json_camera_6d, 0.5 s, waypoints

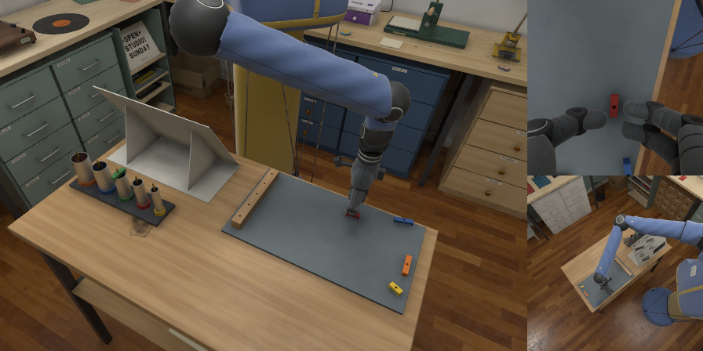R 264 83 1061, -3 72 70, 39 -63 67, 18, tips 0 -21 158, 15 19 160, -15 19 160. Base. Camera 853, 3 -72 -70
{"arm": {"position": [0.264, 0.083, 1.061], "rotation": [-0.922, -0.289, 0.258, 0.387, -0.635, 0.669], "gripper": 0.018, "thumb": [0.000, -0.021, 0.158], "index": [0.015, 0.019, 0.160], "middle": [-0.015, 0.019, 0.160]}, "base": [0.000, 0.000, 0.000]}

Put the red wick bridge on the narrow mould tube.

{"arm": {"position": [0.265, 0.084, 1.062], "rotation": [-0.921, -0.287, 0.264, 0.389, -0.633, 0.669], "gripper": 0.023, "thumb": [0.000, -0.025, 0.158], "index": [0.015, 0.023, 0.160], "middle": [-0.015, 0.023, 0.160]}, "base": [0.000, 0.000, 0.001]}
